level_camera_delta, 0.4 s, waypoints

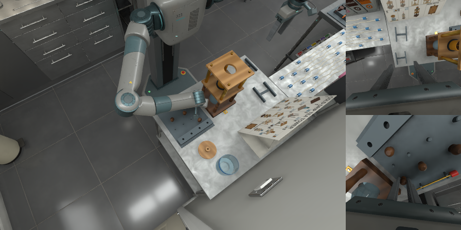R 154 1069 524, 7 94 33, -98 0 19, 23. L 541 736 765, 0 100 0, -83 0 -56, 73. Base. Camera 1901, 2 92 39, 100 -2 0

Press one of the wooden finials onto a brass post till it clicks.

R502342501500500500491 L500500500500500500500 B500500500
